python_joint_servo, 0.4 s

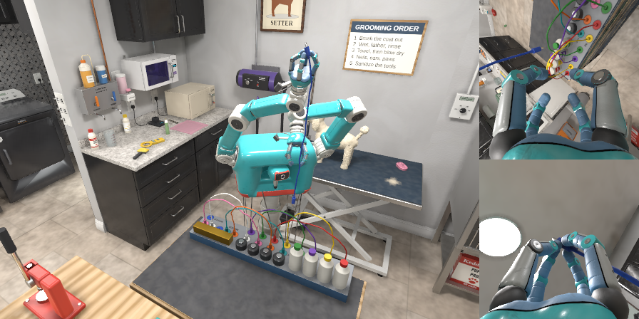R joints 151 24 -112 45 8 -57 -1, 488 -36 1788, 50 -10 86, 43 89 -15, 6, tips 0 -4 121, 14 0 122, 0 16 122, -7 0 124. L joints 148 46 -89 102 -67 77 -59, 374 12 1330, 59 -11 -80, -69 -58 -43, 44, tips 0 29 123, 29 0 123, 0 -29 123, -29 0 123. Torso joints 468. Base. Camera 1381 -332 1923, -87 9 -48, 11 99 -1
right.servo_j([2.635, 0.421, -1.956, 0.784, 0.147, -0.995, -0.020])
right.gripper.move(0.006)
right.move_thumb(0.000, -0.004, 0.121)
right.move_index(0.014, 0.000, 0.122)
right.move_middle(0.000, 0.016, 0.122)
right.move_ring(-0.007, 0.000, 0.124)
left.servo_j([2.585, 0.804, -1.556, 1.781, -1.170, 1.341, -1.037])
left.gripper.move(0.044)
left.move_thumb(0.000, 0.029, 0.123)
left.move_index(0.029, 0.000, 0.123)
left.move_middle(0.000, -0.029, 0.123)
left.move_ring(-0.029, 0.000, 0.123)
torso.move(0.468)
base.move(0.000, 0.000, 0.000)

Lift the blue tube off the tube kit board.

right.servo_j([2.760, 0.485, -1.911, 0.918, 0.352, -0.964, -0.344])
right.gripper.move(0.005)
right.move_thumb(0.000, -0.005, 0.120)
right.move_index(0.012, 0.000, 0.121)
right.move_middle(0.000, 0.013, 0.121)
right.move_ring(-0.002, 0.000, 0.120)
left.servo_j([2.584, 0.806, -1.557, 1.782, -1.171, 1.340, -1.037])
left.gripper.move(0.045)
